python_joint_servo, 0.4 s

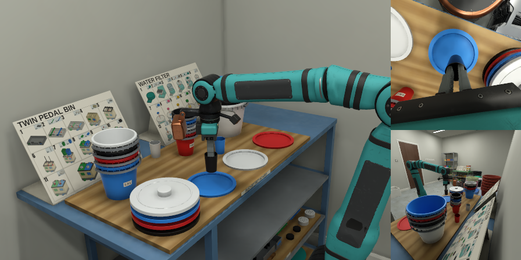R joints -4 -18 117 0 81 -26, 469 25 134, 0 0 -100, -50 87 0, 12. Camera -248 1043 722, 56 -74 -37, -80 -59 -4
arm.servo_j([-0.062, -0.313, 2.042, 0.000, 1.414, -0.461])
arm.gripper.move(0.012)

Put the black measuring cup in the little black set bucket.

arm.servo_j([0.049, -0.196, 1.787, 0.001, 1.551, -0.573])
arm.gripper.move(0.015)
